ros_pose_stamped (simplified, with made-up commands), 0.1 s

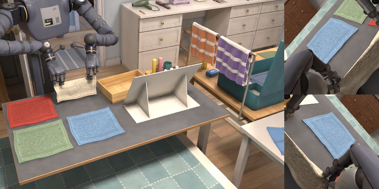R 410 -154 133, 1 0 -100, 100 0 1, 1, tips 16 31 124, 24 47 125, 6 46 125, -10 43 55, -22 42 51. L 462 9 133, 0 0 -100, -81 59 0, 0, tips 14 -35 125, 24 -49 125, 7 -50 127, -10 -43 56, -22 -42 51. Base. Camera 1759 -908 1004, -58 61 -53, 71 70 3
right_pose: {position: {x: 0.4104, y: -0.1536, z: 0.1332}, orientation: {x: 0.707, y: 0.707, z: 0.004, w: 0.001}}
right_gripper: {position: 0.0005}
right_thumb: {thumb_x: 0.0163, thumb_y: 0.0313, thumb_z: 0.1239}
right_index: {index_x: 0.0244, index_y: 0.0474, index_z: 0.1248}
right_middle: {middle_x: 0.0059, middle_y: 0.0463, middle_z: 0.1250}
right_ring: {ring_x: -0.0100, ring_y: 0.0434, ring_z: 0.0555}
right_little: {little_x: -0.0217, little_y: 0.0418, little_z: 0.0506}
left_pose: {position: {x: 0.4617, y: 0.0087, z: 0.1330}, orientation: {x: 0.453, y: -0.891, z: 0.000, w: 0.002}}
left_gripper: {position: 0.0000}
left_thumb: {thumb_x: 0.0145, thumb_y: -0.0352, thumb_z: 0.1252}
left_index: {index_x: 0.0245, index_y: -0.0494, index_z: 0.1255}
left_middle: {middle_x: 0.0070, middle_y: -0.0505, middle_z: 0.1267}
left_ring: {ring_x: -0.0099, ring_y: -0.0431, ring_z: 0.0558}
left_little: {little_x: -0.0217, little_y: -0.0418, little_z: 0.0511}
base: {forward: 0.0000, left: 0.0000, turn_left: 0.000}

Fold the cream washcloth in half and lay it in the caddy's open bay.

right_pose: {position: {x: 0.4095, y: -0.1523, z: 0.1610}, orientation: {x: 0.701, y: 0.713, z: 0.000, w: 0.001}}
right_gripper: {position: 0.0000}
right_thumb: {thumb_x: 0.0186, thumb_y: 0.0622, thumb_z: 0.1111}
right_index: {index_x: 0.0181, index_y: 0.0325, index_z: 0.1178}
right_middle: {middle_x: 0.0042, middle_y: 0.0327, middle_z: 0.1165}
right_ring: {ring_x: -0.0103, ring_y: 0.0429, ring_z: 0.0555}
right_little: {little_x: -0.0214, little_y: 0.0418, little_z: 0.0506}
left_pose: {position: {x: 0.4589, y: 0.0125, z: 0.1615}, orientation: {x: 0.461, y: -0.887, z: 0.001, w: -0.001}}
left_gripper: {position: 0.0002}
left_thumb: {thumb_x: 0.0189, thumb_y: -0.0704, thumb_z: 0.1085}
left_index: {index_x: 0.0184, index_y: -0.0324, index_z: 0.1174}
left_middle: {middle_x: 0.0042, middle_y: -0.0331, middle_z: 0.1164}
left_ring: {ring_x: -0.0103, ring_y: -0.0427, ring_z: 0.0557}
left_little: {little_x: -0.0211, little_y: -0.0410, little_z: 0.0517}
